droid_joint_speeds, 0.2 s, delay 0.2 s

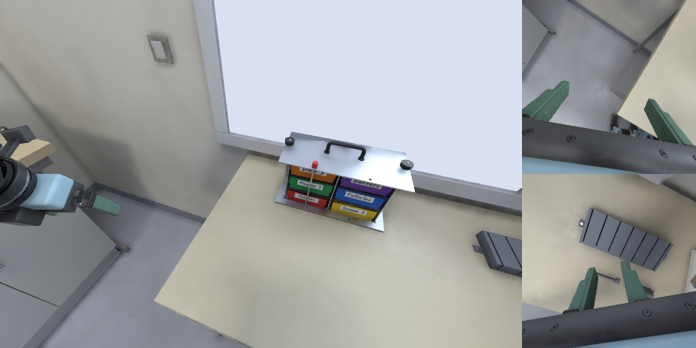R joints 119 75 -96 46 89 -96 -45, 404 -740 251, 0 1 -100, 26 -96 -1, 34. L joints 84 80 -54 136 78 -88 53, 394 345 267, 38 0 -92, -1 -100 0, 110. Torso joints 472. Base. Head 0 44. Camera 152 0 595, 72 0 -69, 0 -100 0

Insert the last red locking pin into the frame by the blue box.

[-0.01, -0.02, 0.00, -0.05, 0.01, 0.01, -0.03, 0.69, 0.01, -0.02, 0.00, 0.00, 0.00, -0.02, 0.02, 0.00, 0.000, 0.047, -0.059, -0.30, 0.00, 0.00]
